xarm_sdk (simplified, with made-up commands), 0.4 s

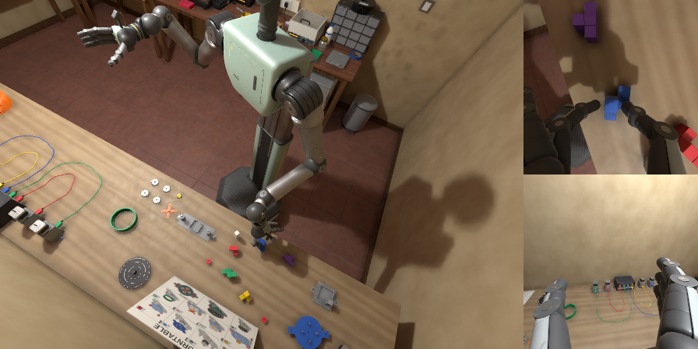R 512 -397 577, 98 19 -7, 20 -97 13, 126, tips 0 -75 145, 23 74 147, 0 74 147, -23 74 147. L 332 451 43, -4 35 -94, 100 0 -4, 30, tips 0 25 145, 23 -103 129, 0 -23 147, -23 -103 129. Base. Camera 623 587 1153, -40 -33 -86, -77 63 12
right.set_servo_cartesian([511.9, -397.2, 576.7, 118.1, -81.2, 73.4])
right.set_gripper_position(850)
right.move_thumb(0.0, -75.3, 145.1)
right.move_index(23.0, 73.6, 146.7)
right.move_middle(0.0, 73.6, 146.7)
right.move_ring(-23.0, 73.6, 146.7)
left.set_servo_cartesian([331.7, 450.6, 43.3, -177.7, -20.2, 89.4])
left.set_gripper_position(205)
left.move_thumb(0.0, 25.0, 145.1)
left.move_index(23.0, -103.0, 128.7)
left.move_middle(0.0, -23.2, 146.5)
left.move_ring(-23.0, -103.0, 128.7)
base.move(0.0, 0.0, 0.0)

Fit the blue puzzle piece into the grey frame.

right.set_servo_cartesian([511.8, -397.5, 576.6, 117.7, -81.2, 73.9])
left.set_servo_cartesian([332.1, 452.7, 37.8, -177.9, -20.3, 89.4])
left.set_gripper_position(202)
left.move_thumb(0.0, 23.1, 144.8)
left.move_index(23.0, -102.8, 128.5)
left.move_middle(0.0, -21.3, 146.6)
left.move_ring(-23.0, -102.8, 128.5)
